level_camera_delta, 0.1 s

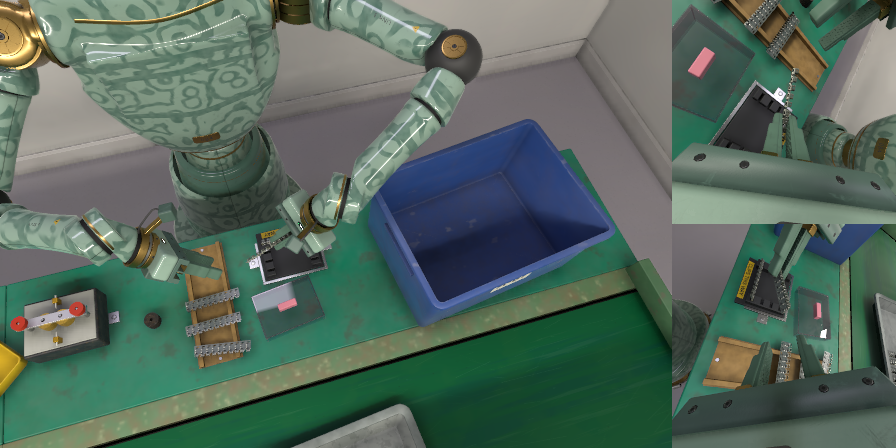R -224 830 304, 69 72 2, 53 -49 -69, 35. L -100 848 367, -60 80 -3, -55 -39 74, 7. Base. Camera 930, 1 90 43, 100 -2 0

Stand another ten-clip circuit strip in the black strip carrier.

R492511488512510508500 L509506508490511493493
